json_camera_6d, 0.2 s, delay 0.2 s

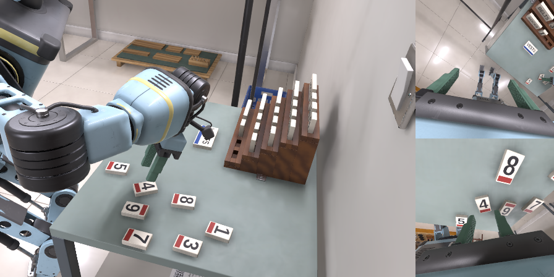R -131 68 808, -43 80 41, 34 57 -75, 43. L -132 -479 1025, -8 81 57, 21 58 -79, 110. Base. Camera 594, 8 -81 -58
{"right": {"position": [-0.131, 0.068, 0.808], "rotation": [0.835, 0.185, 0.518, 0.341, 0.566, -0.751], "gripper": 0.043}, "left": {"position": [-0.132, -0.479, 1.025], "rotation": [0.975, -0.055, 0.217, 0.208, 0.578, -0.789], "gripper": 0.110}, "base": [0.000, 0.000, 0.000]}

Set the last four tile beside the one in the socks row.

{"right": {"position": [-0.132, 0.075, 0.812], "rotation": [0.832, 0.191, 0.521, 0.339, 0.568, -0.750], "gripper": 0.043}, "left": {"position": [-0.132, -0.479, 1.025], "rotation": [0.975, -0.055, 0.217, 0.208, 0.578, -0.789], "gripper": 0.110}, "base": [0.000, 0.000, 0.000]}
